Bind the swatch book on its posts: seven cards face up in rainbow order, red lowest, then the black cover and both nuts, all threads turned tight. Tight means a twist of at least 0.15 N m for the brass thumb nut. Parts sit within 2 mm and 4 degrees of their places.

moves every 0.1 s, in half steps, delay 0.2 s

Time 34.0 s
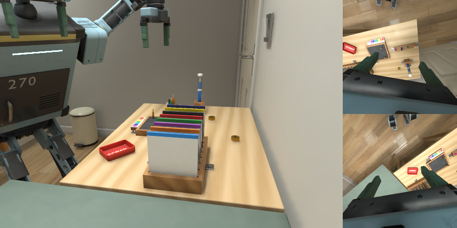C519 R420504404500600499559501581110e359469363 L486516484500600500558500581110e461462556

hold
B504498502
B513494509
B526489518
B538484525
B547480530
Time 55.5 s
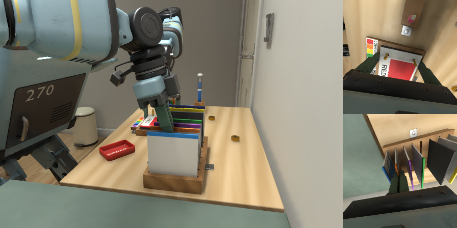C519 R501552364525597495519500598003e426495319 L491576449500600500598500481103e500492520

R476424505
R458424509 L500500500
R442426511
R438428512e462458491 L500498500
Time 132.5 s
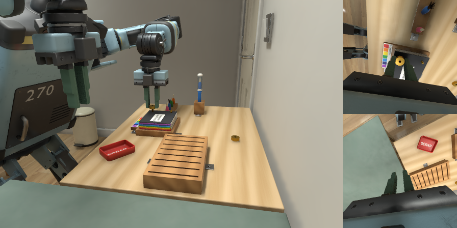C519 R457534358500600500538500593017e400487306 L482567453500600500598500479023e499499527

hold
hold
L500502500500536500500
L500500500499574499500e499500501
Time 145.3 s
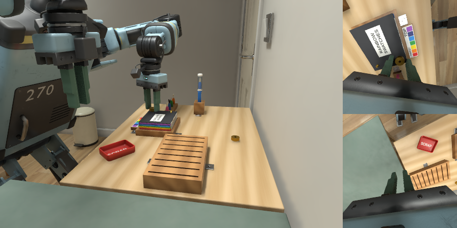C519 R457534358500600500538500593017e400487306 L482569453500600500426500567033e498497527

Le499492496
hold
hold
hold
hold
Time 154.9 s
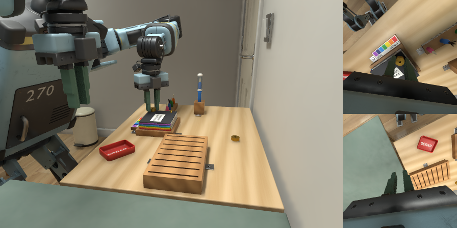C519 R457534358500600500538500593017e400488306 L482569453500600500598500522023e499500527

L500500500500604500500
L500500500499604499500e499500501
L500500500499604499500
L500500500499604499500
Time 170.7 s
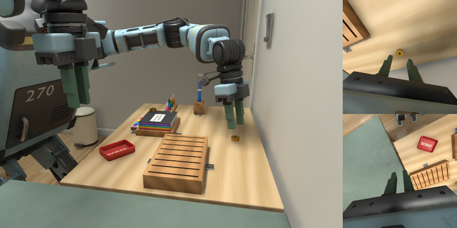C519 R457534358500600500538500593017e400488306 L548571416514598486571500570040e505503491

L501538496
L500536497
L499530499e501512493
L500524500e500506494
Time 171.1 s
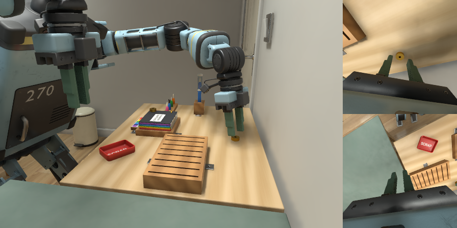C519 R457534358500600500538500593017e400488306 L548578415514598486571500570040e506507490

L500512500
hold
L500500500
hold
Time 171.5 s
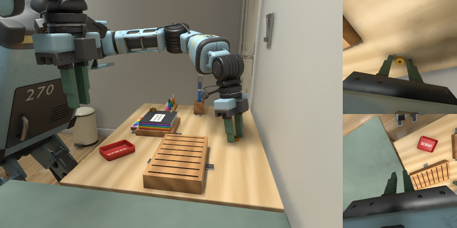C519 R457534358500600500538500593017e400487306 L548581415514598486571500570040e506508489

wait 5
L500500500500500500471
hold
hold
hold
hold
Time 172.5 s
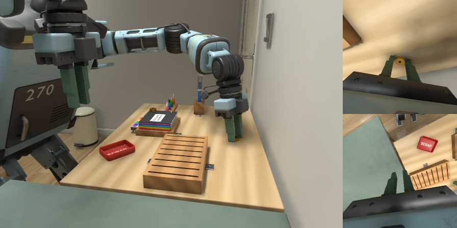C519 R457534358500600500538500593017e400487306 L548581415514598486571500570024e506508489

hold
L500492500
L500478500
L500456500
L499436501500498500500
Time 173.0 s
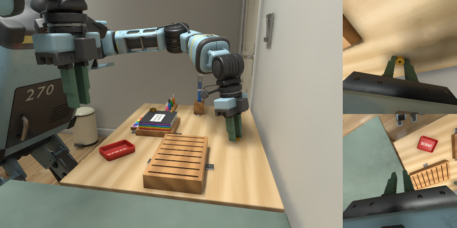C519 R457534358500600500538500593017e400487306 L548579415514598486571500570024e506507489

R500500500e501500501 L486430512500486500500e496456518
L466436529500466500500e492444537
L447456546501448501500
L432480559500432503500
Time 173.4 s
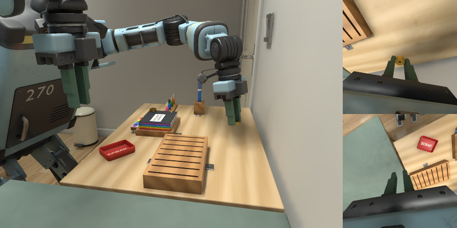C519 R457535358500600500538500593017e400487306 L545565418516598488562499579024e505498494

L426498565499424501500
L423502568500424500500e487470551
L422502566501422501500e485468541
L420500565500422503500e486478540
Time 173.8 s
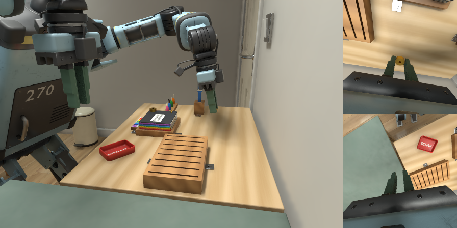C519 R457534358500600500538500593017e400487306 L529562432521598497512500599024e502490507

L423502565500424503500e488486536
L426504562500428503500e486484534
L433506555501436501500
L446506545501448501500
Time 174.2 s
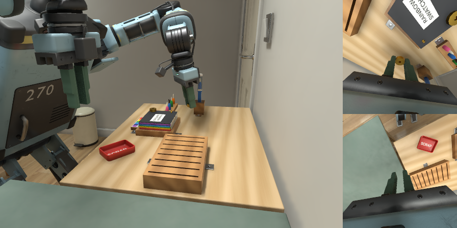C519 R457535358500600500538500593017e400487306 L510563447518598509451501587024e499486515

L462510530501462501500
L478514520501476501500
L487512510500488500500
hold
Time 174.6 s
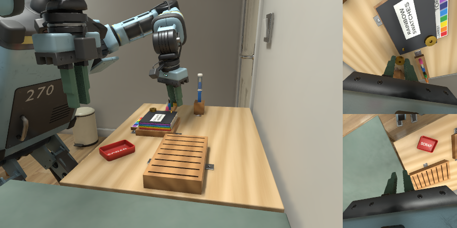C519 R457534358500600500538500593017e400487306 L503565453514598514431500572024e498486519

hold
hold
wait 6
L494500492
L487500485
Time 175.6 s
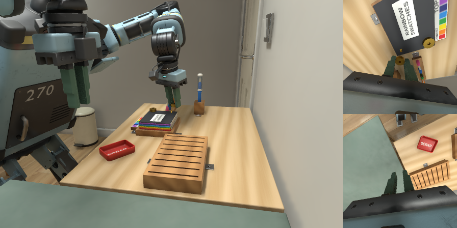C519 R457534358500600500538500593017e400487306 L503565453514598514430500572024e498486519

L486502483
L487504485
L493506490
L497508494
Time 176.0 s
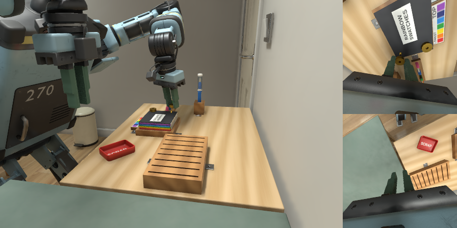C519 R457534358500600500538500593017e400487306 L500566451515598514430500572024e499486515

L499510499
L500510500
L501510501
L501512501
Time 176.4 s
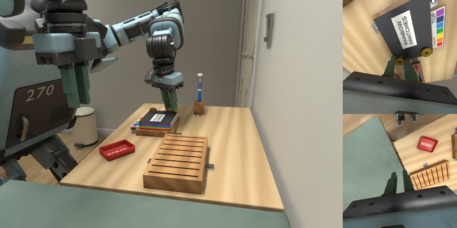C519 R457534358500600500538500593017e400487306 L499567449515598514430500572024e499487514

hold
hold
L501510501
hold
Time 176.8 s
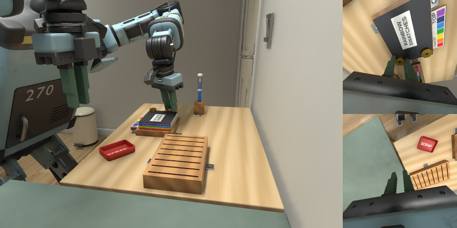C519 R457534358500600500538500593017e400487306 L499568449515598514430500572024e500487514

hold
L501504501e499494499
L501500501
hold
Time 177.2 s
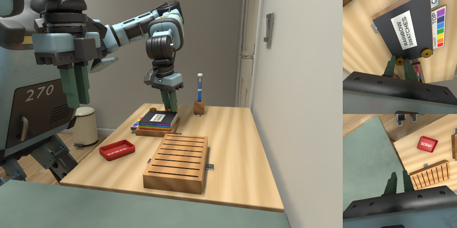C519 R457534358500600500538500593017e400487306 L499568449515598514430500572024e499486514

hold
hold
L500500500
L500502500
L500504500
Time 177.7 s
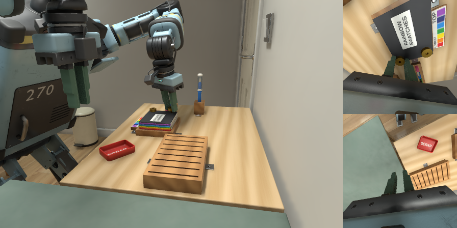C519 R457534358500600500538500593017e400487306 L500568449515598514430500572024e499486514

L500506500
L500506500
L500504500
L500504500
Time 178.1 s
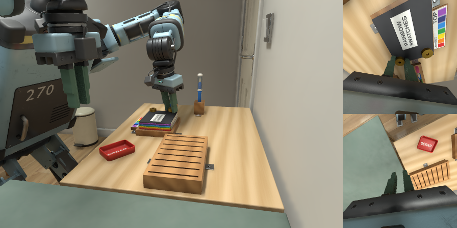C519 R457534358500600500538500593017e400487306 L500569450514598514430500572024e500487513

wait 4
L499504499
hold
L499504501
L500504503499500501500
hold
L500504500
L503504500
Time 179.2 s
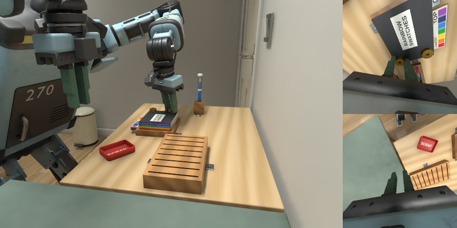C519 R457535358500600500538500593017e400487306 L500569450514598514430500572024e500487514

hold
L501506499
hold
L501504496
L500504497
L499504496
L497504497
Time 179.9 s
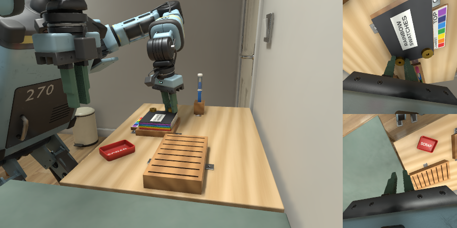C519 R457534358500600500538500593017e400487306 L500569450514598514430500571024e500487513

L496504496
L494504497
L494504500
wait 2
L497504503
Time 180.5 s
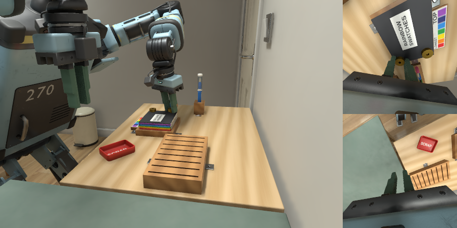C519 R457534358500600500538500593017e400487306 L499569450515598514430500571024e500487513

L499504504
L501504504
L504504504
hold
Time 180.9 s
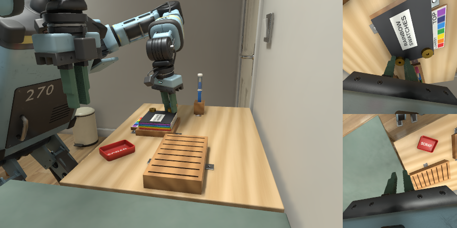C519 R457534358500600500538500593017e400487306 L499569450514598514430500572024e500487514

L507504504
L507506501
L507506498
L507504498
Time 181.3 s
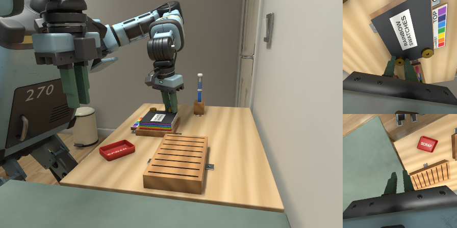C519 R457534358500600500538500593017e400487306 L500569450514598514430500572024e500487514

L507504496
L507504493
hold
hold
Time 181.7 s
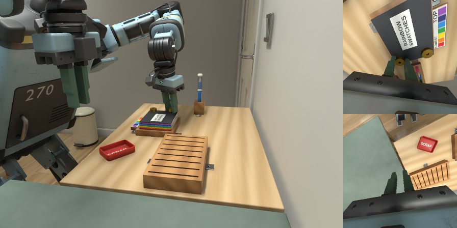C519 R457534359500600500538500593017e400487306 L500569450513598514430499571024e500487514

L504504496
L501504499499498499500
L500504500
L499502501
L497504503
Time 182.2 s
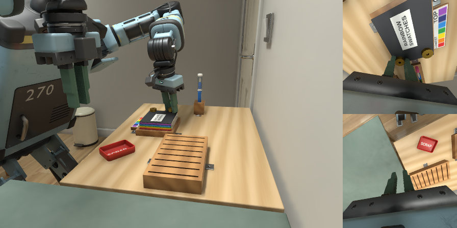C519 R457534358500600500538500593017e400487306 L500569450514598514429500571024e500487514

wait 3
L500504503
L497504500
L496506501
L494506500
L494504500
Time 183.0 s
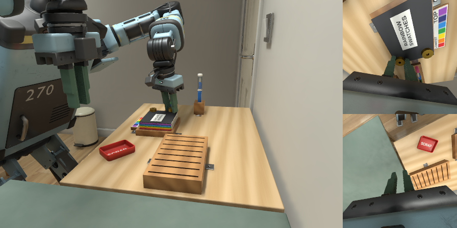C519 R457534358500600500538500593017e400487306 L500569450514598514429500571024e500487514

L493504499
L492504500
hold
L492506500
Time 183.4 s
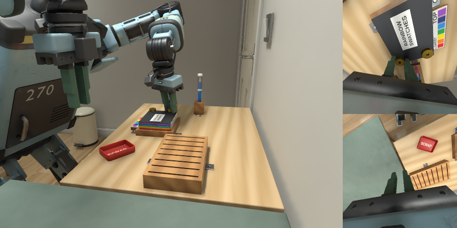C519 R457535358500600500538500593017e400487306 L499569450515598514429500571024e500487514

L493504502
L496504501
L499504501500500500500
hold
L501500501
L501498501
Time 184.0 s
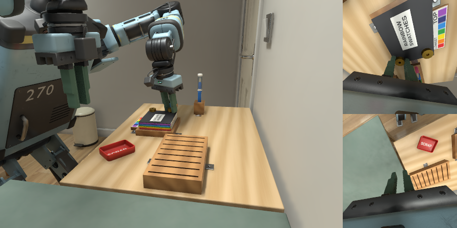C519 R457534358500600500538500593017e400487306 L499569450515598514429501571024e500487514

L503498500
L503500500
L503502500
L500504500
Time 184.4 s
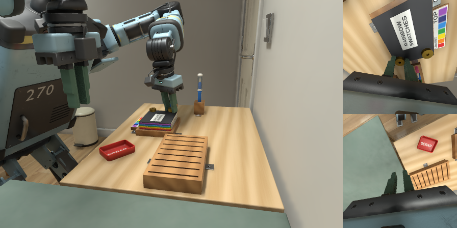C519 R457534358500600500538500593017e400487306 L500569450515598514429501571024e500487514

L500506500
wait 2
L499506501
L499506504
hold
L497504506
L497504509
L499506510
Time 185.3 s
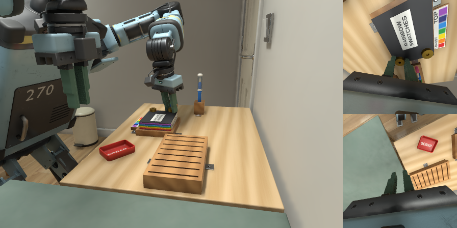C519 R457535358500600500538500593017e400487306 L500569450515598513429501571024e500487514

L499506513
hold
L497506509
L497506506
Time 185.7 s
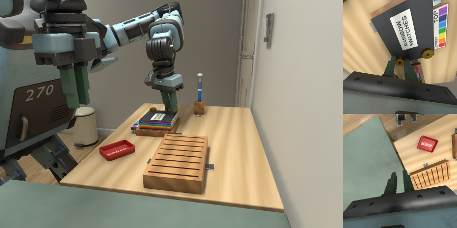C519 R457535358500600500538500593017e400487306 L500569450516598512429502571024e499488516

L497508503
L499506501
L500506500
L500506500
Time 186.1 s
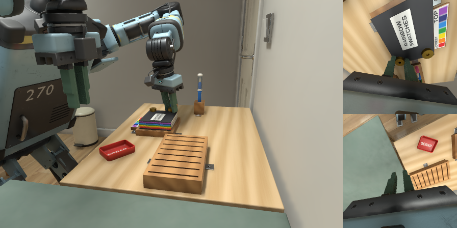C519 R457535358500600500538500593017e400487306 L500569450515598514429501571024e500488515

L499506504
hold
L499504501
hold
L499506501
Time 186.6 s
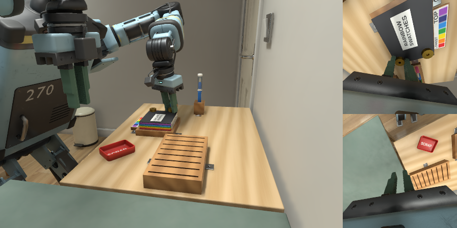C519 R457534358500600500538500593017e400487306 L500569450515598514429501571024e500488514

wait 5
L500506500
hold
L500504503
L503504503
L503506503
L504506504
L507506504
L510504504
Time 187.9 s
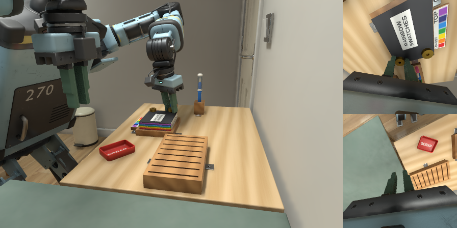C519 R457534358500600500538500593017e400487306 L500569450515598514429501571024e500488515

L511506505501500499500
L509506506
L506506503
L501506501
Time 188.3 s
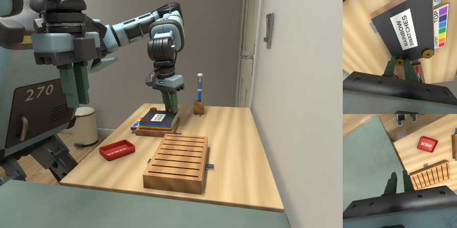C519 R457534358500600500538500593017e400487306 L500569450514598514429500571024e500488515

L500506500
L499506499
L496504499
hold
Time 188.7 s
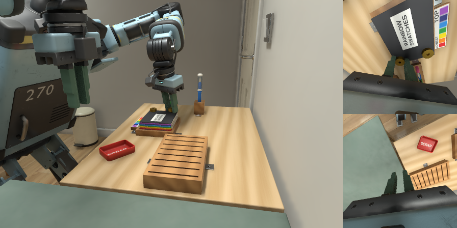C519 R457534358500600500538500593017e400487306 L500569450515598514429501571024e500488514

hold
L497506500
L500504500
hold
L500506497
L503504497
L504504496
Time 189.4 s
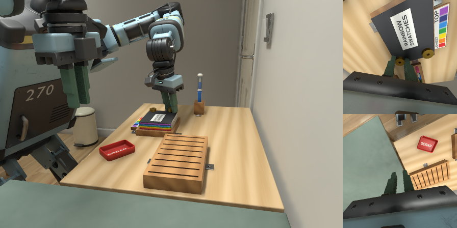C519 R457534358500600500538500593017e400487306 L500569450515598515429501571024e500488514

L506506494
L504504493
L506504491
L506504494499498499500
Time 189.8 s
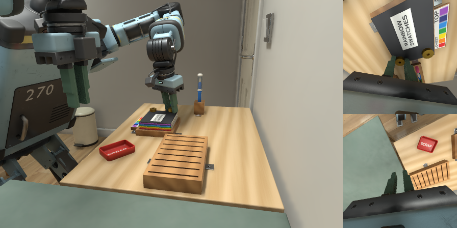C519 R457534359500600500538500593017e400487306 L500569450515598515429500571024e500488513

L503504497
L501504499
L500504500
L499504501
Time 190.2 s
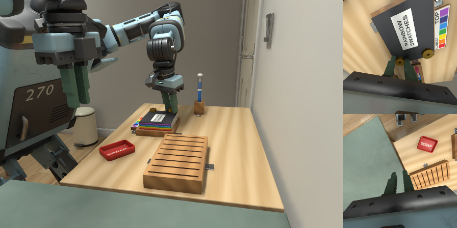C519 R457534358500600500538500593017e400487306 L500569450515598515429500570024e500488513

hold
L499504504
L499504504499498501500
L499504501
hold
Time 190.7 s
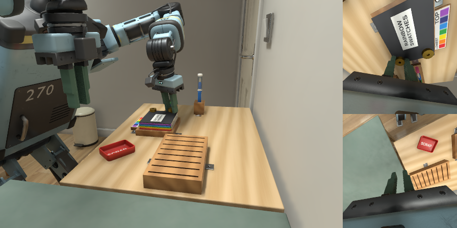C519 R457534358500600500538500593017e400487306 L500569450515598514429501570024e500488514

L499506499
L499506496
L497504494500500500500
L496504493
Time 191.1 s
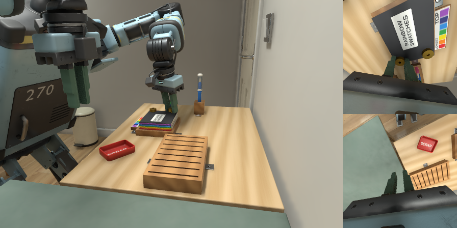C519 R457534358500600500538500593017e400487306 L500569450515598514428501569024e500488514

hold
L493504490
hold
L497504494
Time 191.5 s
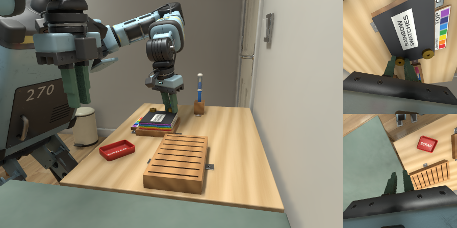C519 R457534359500600500538500593017e400487306 L500569449515598515428501569024e500488513

L500504500499500501500
L501504501
L500504503
hold
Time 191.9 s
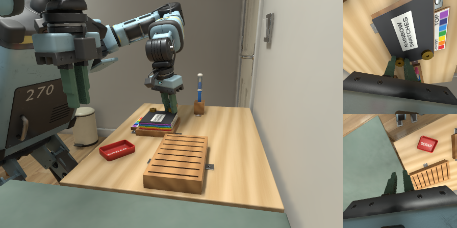C519 R457534358500600500538500593017e400487306 L499569449515598515428501569023e500488513

L500504503
hold
L500506503
L499506501
hold
L496506501
L493506502
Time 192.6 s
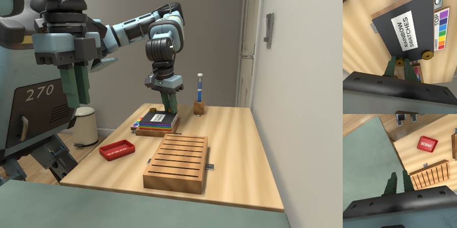C519 R457534358500600500538500593017e400487306 L499569449515598515428501569022e500488513

hold
L493504502
L490504502
L490506502
L489506503
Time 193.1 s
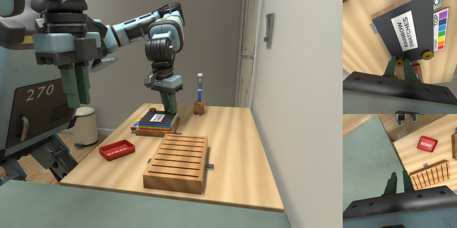C519 R457535358500600500538500593017e400487306 L499569449515598515428501569023e500488513

L492504503
L493504502
L496504501
L499506501
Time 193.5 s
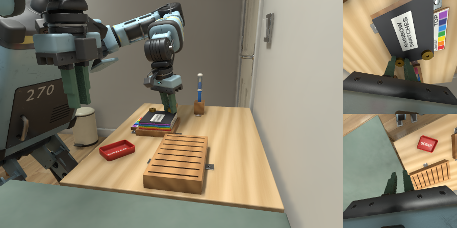C519 R457535358500600500538500593017e400487306 L499569449516598514428501569023e500488513

L501506501
L504504501500502503500
hold
L503506500
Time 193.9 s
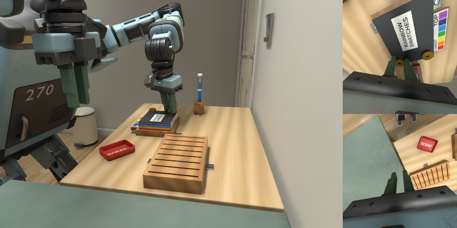C519 R457534358500600500538500593017e400487306 L499569449515598514428501570023e500489513

L500506500
L501506501500500500500
L500504503
hold
L499506504
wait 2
L500500500500500500500
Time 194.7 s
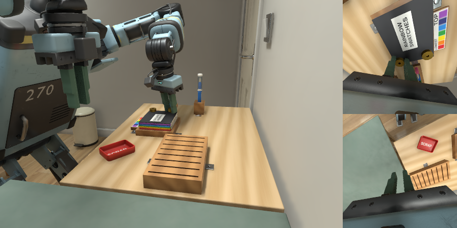C519 R457535358500600500538500593017e400487306 L499569449515598514429501570022e500489514

hold
hold
hold
L500500500500500500511
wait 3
L499502501499500501500
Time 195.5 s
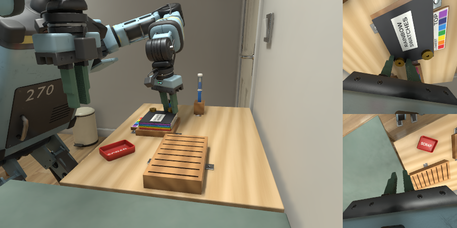C519 R457534358500600500538500593017e400487306 L499569449515598514429501570033e500489514

L499504504496500504500
L499504504493500507500
L500504503489500511500
L500502500486500514500
